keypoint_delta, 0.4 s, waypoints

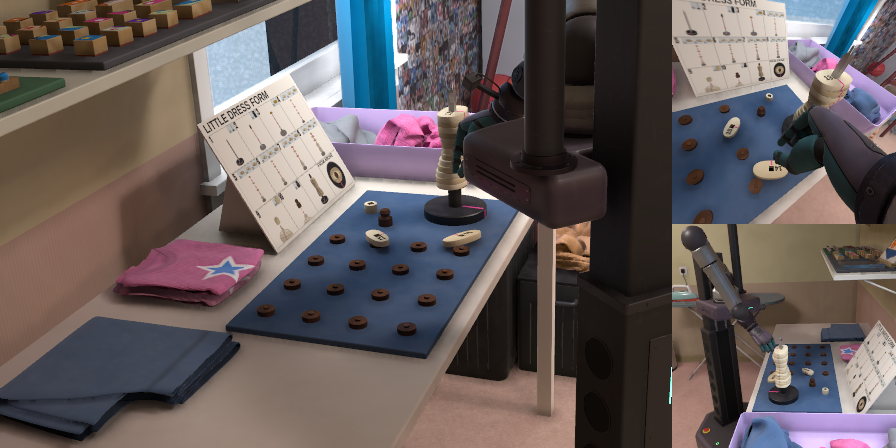R 193 616 1778, -38 92 -12, -30 0 95, 2, tips 15 34 124, 16 57 126, 7 44 74, -10 40 66, -21 39 59. Base. Camera 783, -3 37 93, 100 7 0

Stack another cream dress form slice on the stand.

R500506501504499492499499505t500492500i499510499m500500500r500501500l500500500
